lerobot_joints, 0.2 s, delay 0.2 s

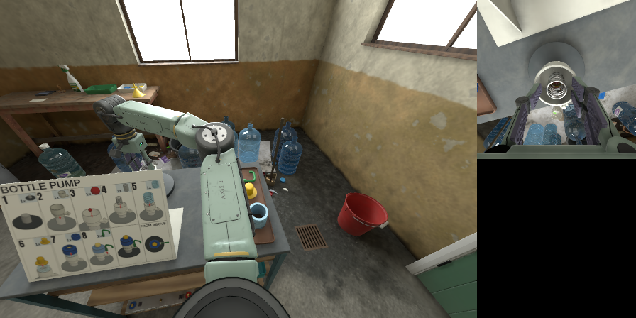R joints 3 103 -89 69 -78 95 -99, 750 332 140, 0 0 -100, 25 97 0, 54. Torso joints 605. Base. Camera 240 -8 584, 76 -7 -65, -10 -100 0
{"j1.pos": 3.1, "j2.pos": 103.0, "j3.pos": -89.2, "j4.pos": 69.4, "j5.pos": -78.1, "j6.pos": 95.4, "j7.pos": -98.6, "grip.pos": 45, "t1.pos": 605.3, "forward.pos": 0.0, "left.pos": 0.0, "turn_left.pos": 0.0}

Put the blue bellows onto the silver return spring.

{"j1.pos": 5.0, "j2.pos": 104.1, "j3.pos": -88.1, "j4.pos": 70.7, "j5.pos": -77.3, "j6.pos": 96.4, "j7.pos": -98.9, "grip.pos": 73, "t1.pos": 605.3, "forward.pos": 0.0, "left.pos": -0.1, "turn_left.pos": 0.0}
